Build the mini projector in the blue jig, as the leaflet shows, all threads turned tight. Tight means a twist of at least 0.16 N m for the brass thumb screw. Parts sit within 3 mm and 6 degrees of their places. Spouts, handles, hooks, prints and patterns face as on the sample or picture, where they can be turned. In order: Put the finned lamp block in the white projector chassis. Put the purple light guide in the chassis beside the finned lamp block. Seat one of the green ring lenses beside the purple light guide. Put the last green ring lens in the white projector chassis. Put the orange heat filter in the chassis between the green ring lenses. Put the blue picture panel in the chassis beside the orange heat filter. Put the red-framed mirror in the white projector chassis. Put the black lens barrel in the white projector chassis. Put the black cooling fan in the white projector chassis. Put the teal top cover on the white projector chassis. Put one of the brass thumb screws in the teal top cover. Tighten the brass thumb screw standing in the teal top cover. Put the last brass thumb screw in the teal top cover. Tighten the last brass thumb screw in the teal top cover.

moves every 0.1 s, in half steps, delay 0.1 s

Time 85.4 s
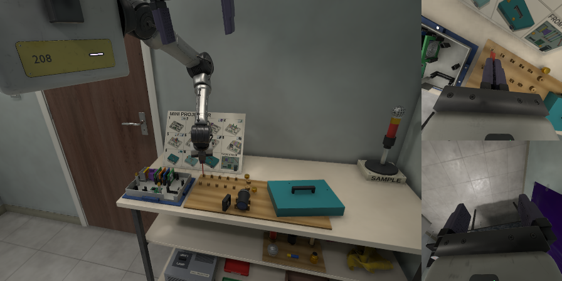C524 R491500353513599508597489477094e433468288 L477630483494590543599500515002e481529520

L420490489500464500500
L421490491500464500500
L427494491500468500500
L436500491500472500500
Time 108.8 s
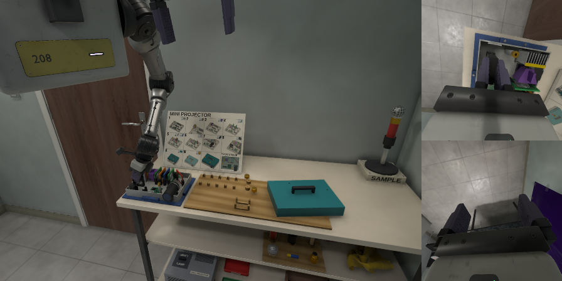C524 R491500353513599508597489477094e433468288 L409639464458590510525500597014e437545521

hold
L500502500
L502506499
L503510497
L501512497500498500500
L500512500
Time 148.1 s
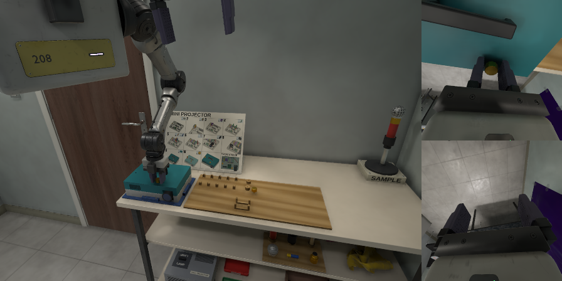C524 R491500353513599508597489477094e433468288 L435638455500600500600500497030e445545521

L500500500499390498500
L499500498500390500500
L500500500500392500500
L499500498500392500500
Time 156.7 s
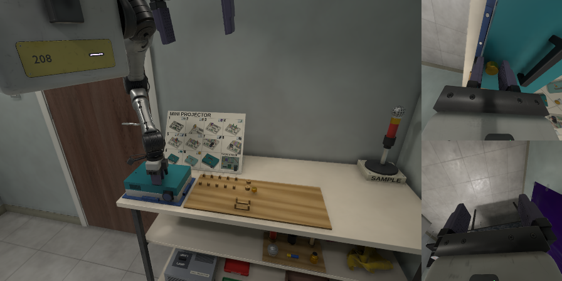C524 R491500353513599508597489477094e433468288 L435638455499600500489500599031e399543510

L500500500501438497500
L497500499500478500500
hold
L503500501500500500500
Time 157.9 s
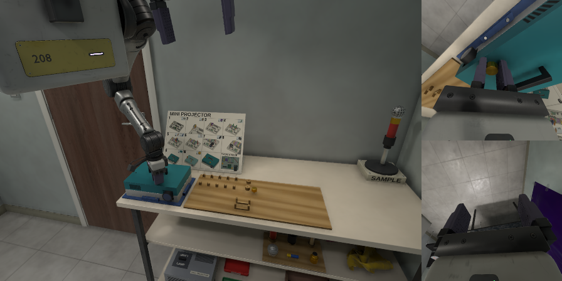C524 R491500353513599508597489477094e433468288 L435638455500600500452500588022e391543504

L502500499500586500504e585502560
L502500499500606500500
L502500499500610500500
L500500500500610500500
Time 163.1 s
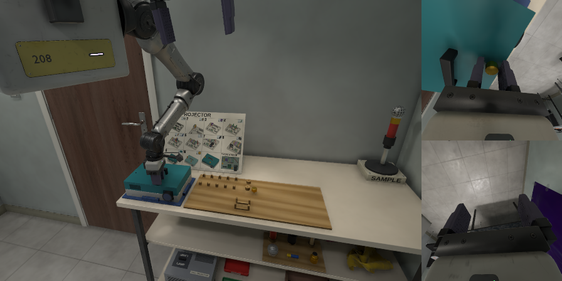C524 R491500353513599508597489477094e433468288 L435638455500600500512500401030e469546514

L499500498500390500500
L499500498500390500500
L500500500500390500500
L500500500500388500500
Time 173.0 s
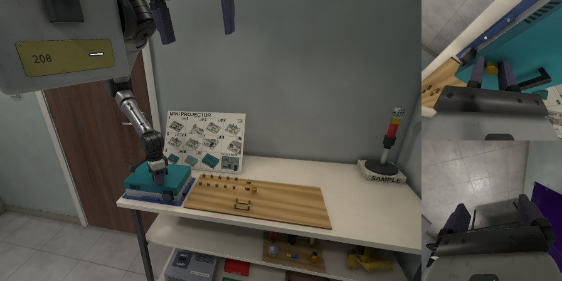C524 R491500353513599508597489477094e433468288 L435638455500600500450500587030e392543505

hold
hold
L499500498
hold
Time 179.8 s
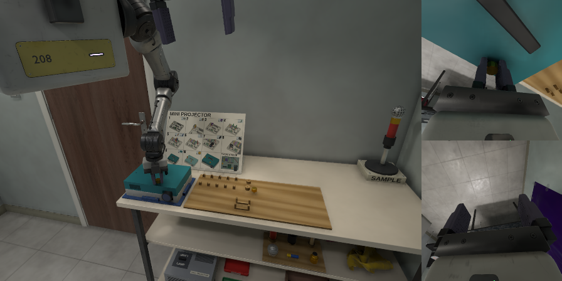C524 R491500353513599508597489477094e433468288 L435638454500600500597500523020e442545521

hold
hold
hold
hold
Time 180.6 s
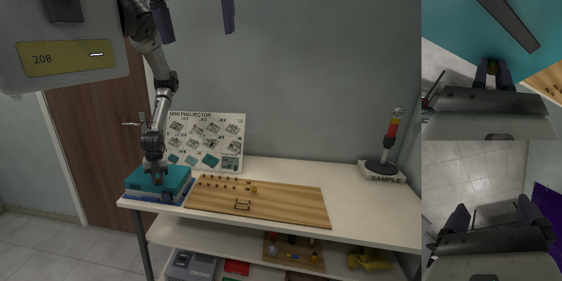C524 R491500353513599508597489477094e433468288 L435638454500600500597500522020e442545521

hold
hold
hold
hold
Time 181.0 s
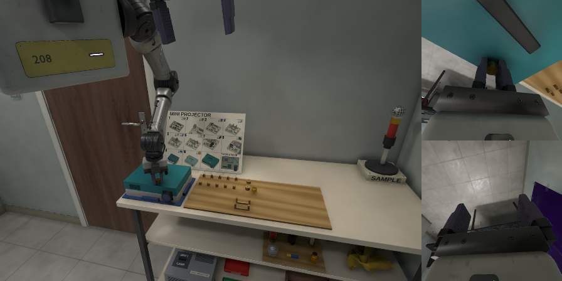C524 R491500353513599508597489477094e433468288 L435638454500600500597500522020e442545521

hold
hold
hold
hold
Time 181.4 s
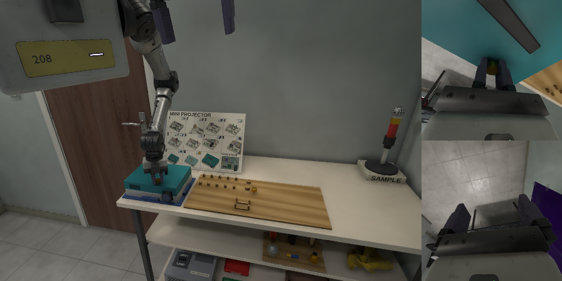C524 R491500353513599508597489477094e433468288 L435638454500600500597500522020e442545521

hold
hold
hold
hold
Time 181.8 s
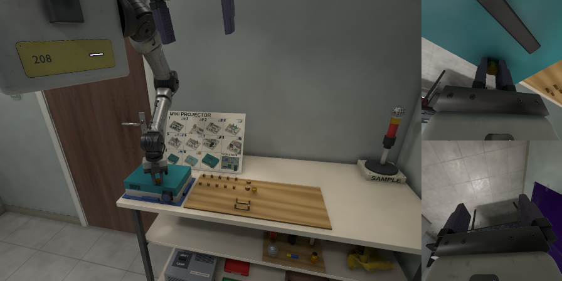C524 R491500353513599508597489477094e433468288 L435638454500600500597500522020e442545521

hold
L500500500500500500517
hold
hold
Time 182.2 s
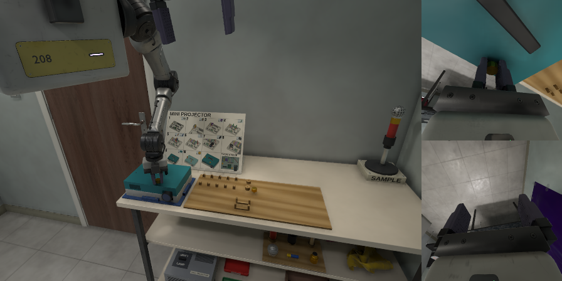C524 R491500353513599508597489477094e433468288 L435638454500600500597500522020e442545521

hold
hold
hold
hold
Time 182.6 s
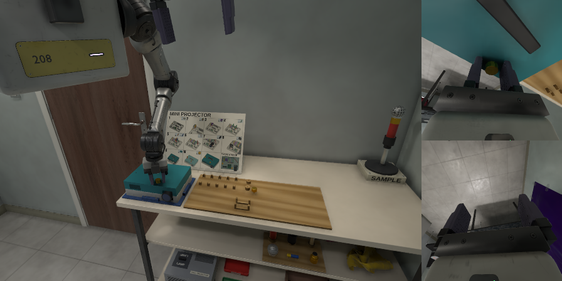C524 R491500353513599508597489477094e433468288 L435638454500600500597500522037e442545521

L500488500
L502472499
L515454500
L532446500500498500500
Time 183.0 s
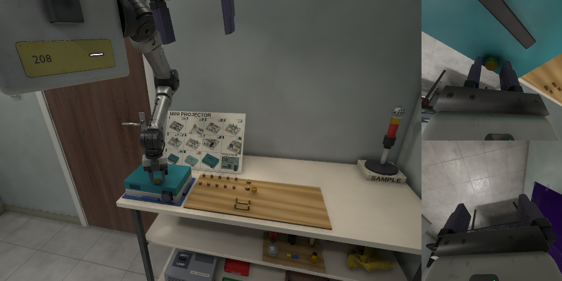C524 R491500353513599508597489477094e433468288 L436633454500600500597500522037e444542523

L565464501500494500500
L591490502500492500500
L608504499500490500500
L608508499500490500500
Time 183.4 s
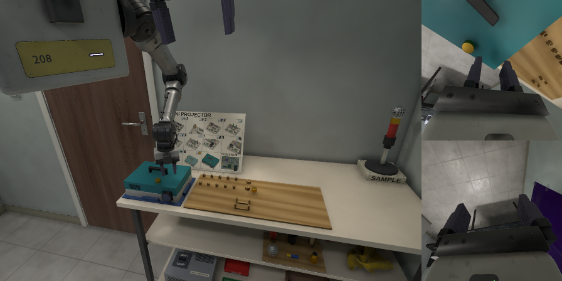C524 R491500353513599508597489477094e433468288 L453628455500600500596500528037e456539524

L608508499500490500500
L608508501500490500500
L608508501499492498500
L608508501499492498500
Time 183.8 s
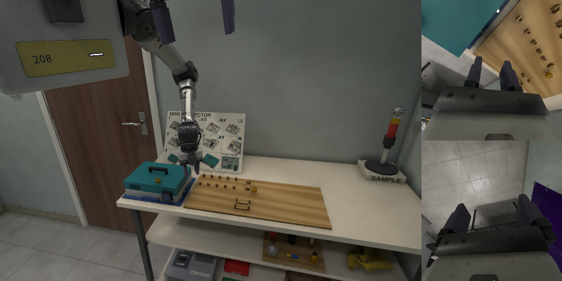C524 R491500353513599508597489477094e433468288 L477630455500600500594500534037e467537521

L607508502500490500500
L608508499500490500500
L608508499500490500500
L606508500500490500500
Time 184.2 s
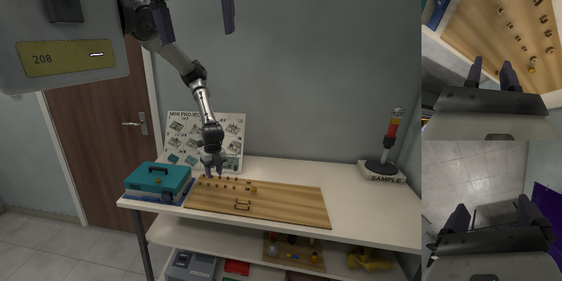C524 R491500353513599508597489477094e433468288 L497632455500600500592500540037e474537518

L607508502500492500500
L607508502500492500500
L608508499501490497500
L604510501501490497500
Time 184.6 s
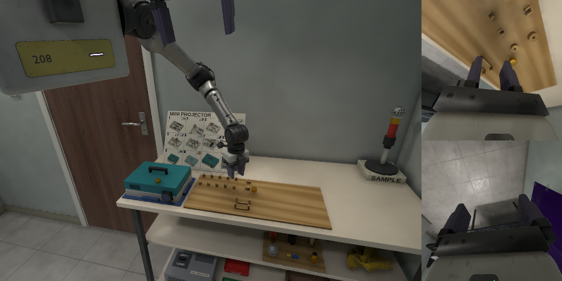C524 R491500353513599508597489477094e433468288 L523634455500600500588500547037e484541510

L586524499500492500500
L565540500
L534544499500498500500
L511538500
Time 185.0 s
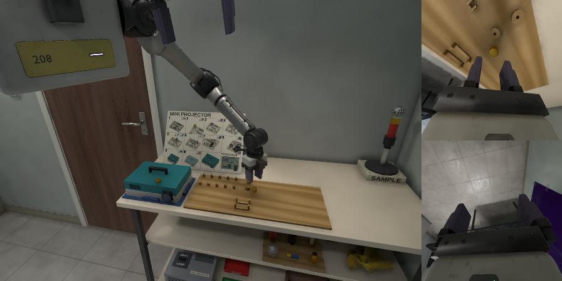C524 R491500353513599508597489477094e433468288 L538641455499600499586501551037e488547499

L501522502
hold
hold
hold
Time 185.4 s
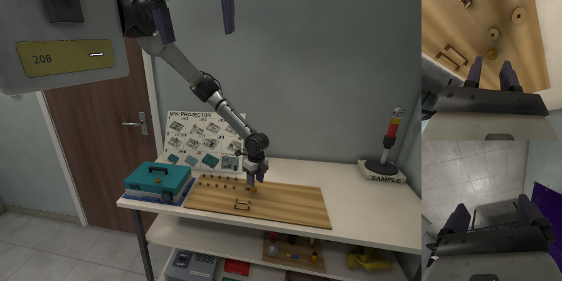C524 R491500353513599508597489477094e433468288 L538643455500600500586500551037e487549498

hold
hold
L499514503
L499528503
L496538502
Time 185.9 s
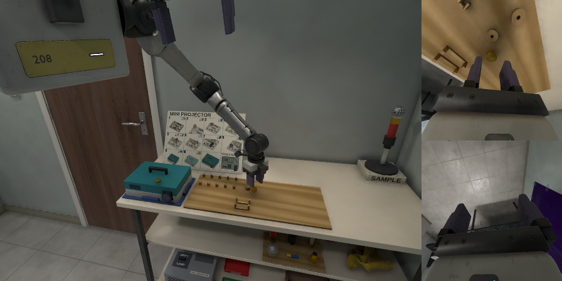C524 R491500353513599508597489477094e433468288 L538647456500600500586500551037e487551496

L498538501501500497500
L500532500
L502524499
hold
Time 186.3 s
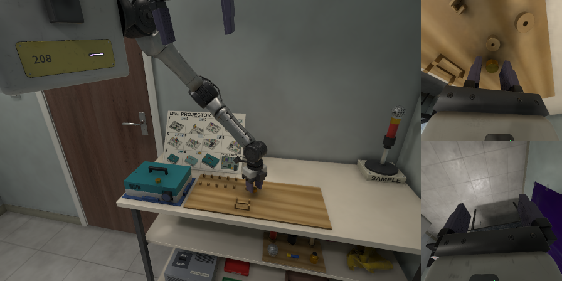C524 R491500353513599508597489477094e433468288 L538653456501600500586499551037e486554492

L500504500
L500500500
hold
L500500500500500500481
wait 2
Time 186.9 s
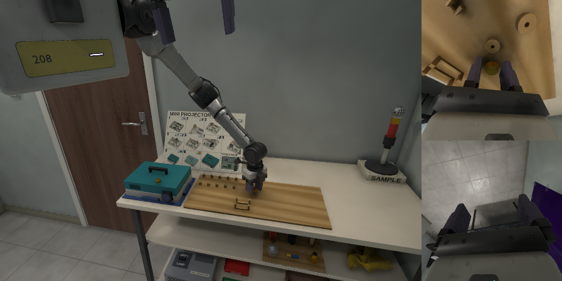C524 R491500353513599508597489477094e433468288 L538654456501600500586499551037e486555491

hold
hold
hold
L500496500
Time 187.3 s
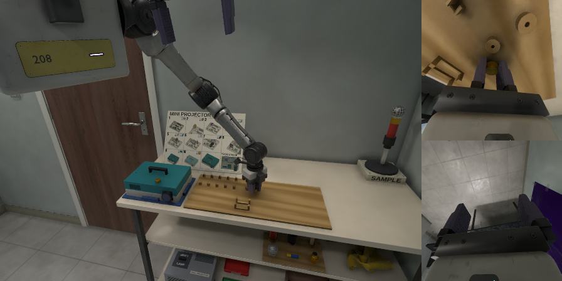C524 R491500353513599508597489477094e433468288 L538654456501600500586499551022e486555491

L500484500500500500493
L498468501500500500504
L489448505500498500500
L472436505500494500500
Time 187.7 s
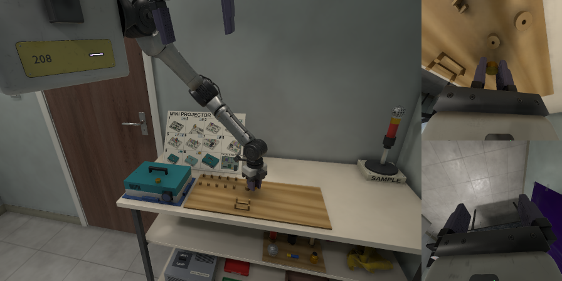C524 R491500353513599508597489477094e433468288 L537649456501600500586499551022e486553494

L440446512501488502500
L411464515499480503500
L394478515498476501500
L392482516500476500500
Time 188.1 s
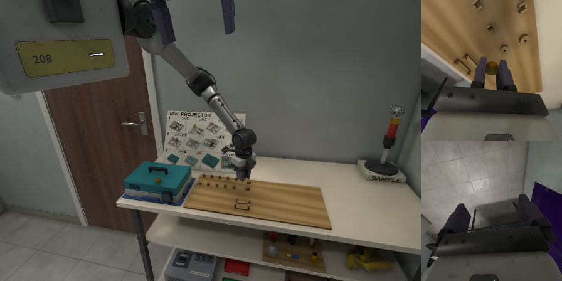C524 R491500353513599508597489477094e433468288 L520638458501600500578499562022e480543510

L392482516500476500500
L392482516500476500500
L395482517501476502500
L395484517499476503500
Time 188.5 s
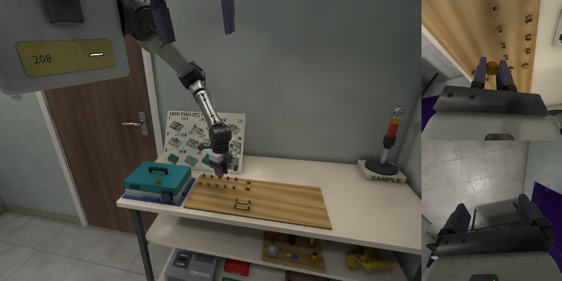C524 R491500353513599508597489477094e433468288 L499635461501600500568499574022e472539518

L395484517498478501500
L392482516500478500500
L392482516500476500500
L394482515500476500500
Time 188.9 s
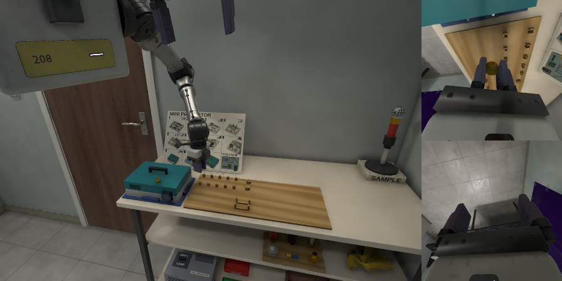C524 R491500353513599508597489477094e433468288 L477631465500600500554500584022e459535526

L395482517500476500500
L394482515500476500500
L392482516500476500500
L392482516500476500500
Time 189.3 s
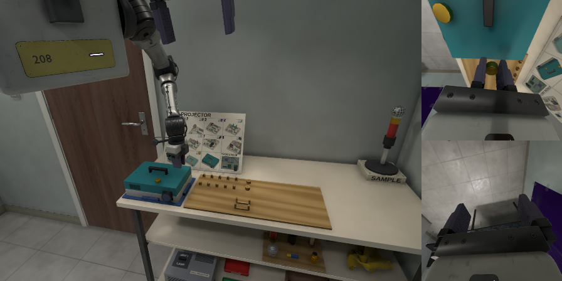C524 R491500353513599508597489477094e433468288 L454627468501600500538500593022e440531531

L395482517500478500500
L395484517500478500500e415462502
L396484514500476500500e482464514
L398482516500478500500e534474519
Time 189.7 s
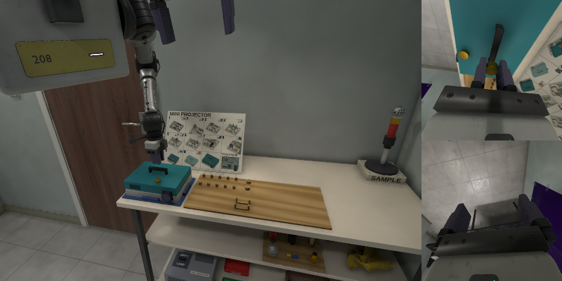C524 R491500353513599508597490477094e433468288 L428623472501600500518500598022e420522533

L401484517500478500500e538484515
L399492517501478502500e517494506
L421514513501482502500e507514495
L447540509500488500500e504532488
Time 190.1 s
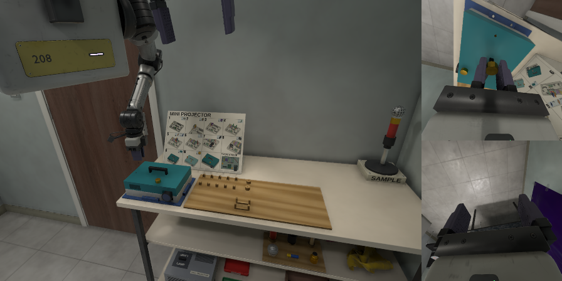C524 R491500353513599508597490477094e433468288 L408622476501600501504499600022e424521534

L475552502498492501500e515542483
L492550501e524542484
L503538501e524534486
L501524502e518522491
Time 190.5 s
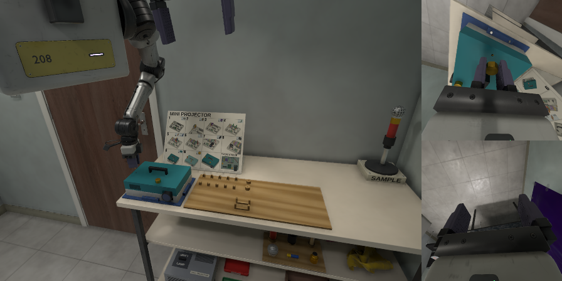C524 R491500353513599508597489477094e433468288 L404631476501600500500500600022e426528531

L500512500
hold
hold
hold
hold
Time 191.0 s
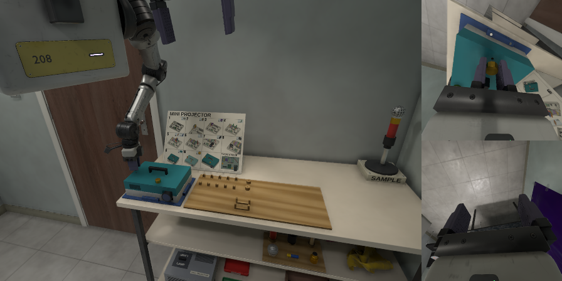C524 R491500353513599508597489477094e433468288 L404633476500600500500500600022e429531530

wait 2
L500502500
L501506502
L499510503
L499512503
L500512500
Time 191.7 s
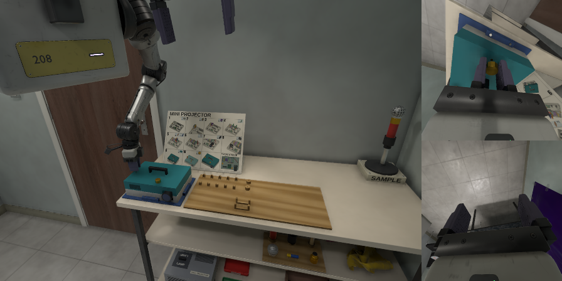C524 R491500353513599508597489477094e433468288 L404635476500600500500500600022e428531530

L500510500
L500510500
L500510500
L500508500
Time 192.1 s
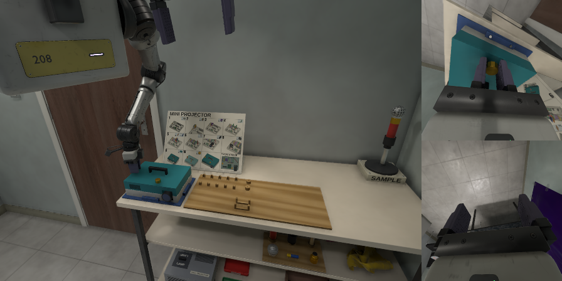C524 R491500353513599508597489477094e433468288 L404638476500600500500500600022e427533529

hold
hold
hold
hold
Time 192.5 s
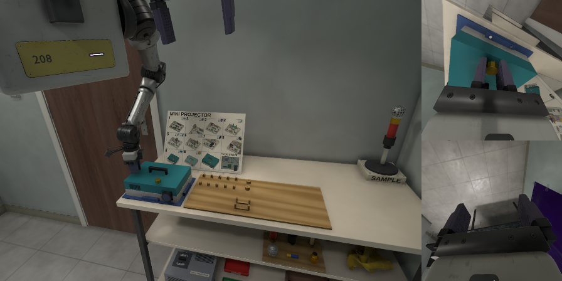C524 R491500353513599508597489477094e433468288 L404638476500600500500500600022e427533528

hold
hold
hold
L500502500500546500500
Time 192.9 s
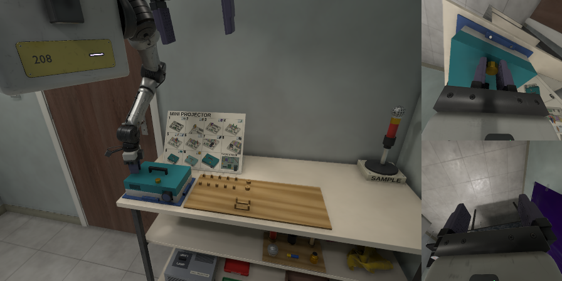C524 R491500353513599508597489477094e433468288 L404638476500600500500500600022e427533528

L500502500500590500500e559522491
L500502500502606499500
L500502500502608499500
L500502500500610500500
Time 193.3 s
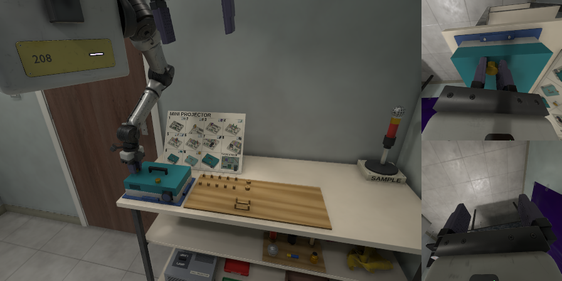C524 R491500353513599508597489477094e433468288 L404638476500600500565500576022e439537526

L500502500500610500500e555524482
L500502500502608499500
L500502500502608499500
L500502500502608499500
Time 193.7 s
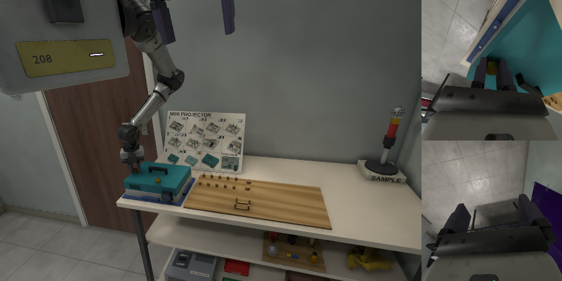C524 R491500353513599508597489477094e433468288 L404638476500600500600500505022e450542523

L500502500502610499500e541522474
L500502500500608500500
L500502500500608500500
L500502500499608498500
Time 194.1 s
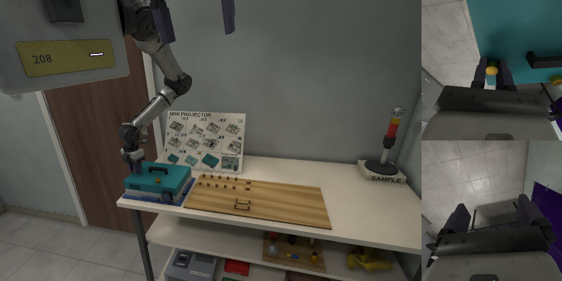C524 R491500353513599508597489477094e433468288 L404638476500600500580500440022e456545519

L500502500499608498500
L500502500500608500500e535522469
L500502500500610500500
L500502500500610500500
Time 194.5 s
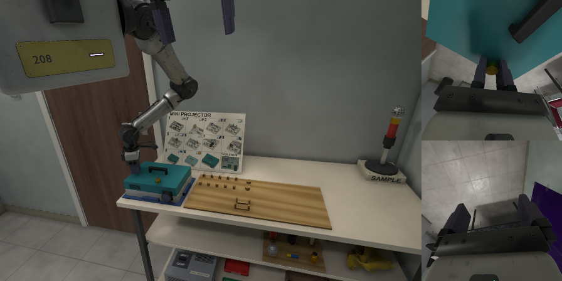C524 R491500353513599508597489477094e433468288 L404638476500600500502500400022e465550512

L500502500500608500500
L498502501500608500500e529520460
L498502501500608500500
L498502501500608500500
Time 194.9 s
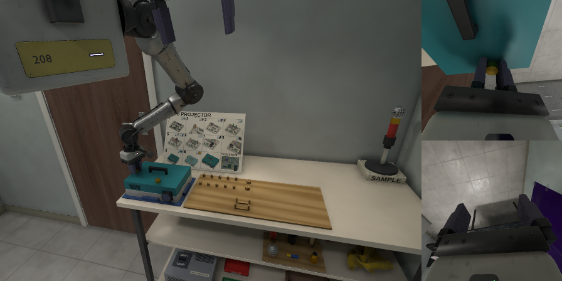C524 R491500353513599508597489477094e433468288 L404638476500600500437500422022e470553506

L500502500500606500500
L501502502500608500500e517516467
L501502502500608500500e505508487
L501502502500608500500e500500500
